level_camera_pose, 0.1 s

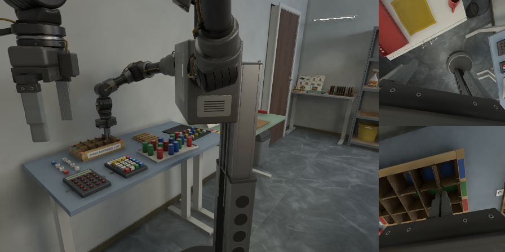R -487 476 1294, 0 100 0, 65 0 76, 2. L -227 111 375, 0 100 0, -18 0 98, 110. Base. Camera 545, 0 30 96, 100 -1 0
R378619574500600500565500576002 L443528344500600500482500598110 B500500500

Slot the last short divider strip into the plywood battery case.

R378622574500600500565500576000
